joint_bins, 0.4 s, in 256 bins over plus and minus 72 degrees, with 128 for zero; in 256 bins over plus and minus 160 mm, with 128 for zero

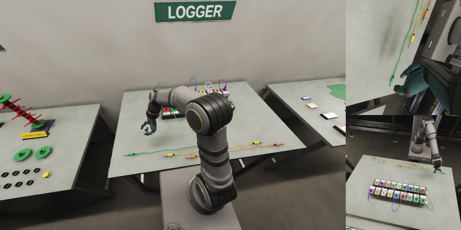R joints -12 22 12 103 27 68 137, 383 250 991, 9 77 -63, -70 -40 -59, 13, tips 13 21 104, 13 57 105, 6 36 62. Torso joints 577. Base. Camera 15 147 1545, 63 -10 -77, -16 -99 0

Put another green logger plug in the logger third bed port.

125 138 129 125 140 133 148 41 128 128 128 128 128 128 128 128 128 128 128 128 128
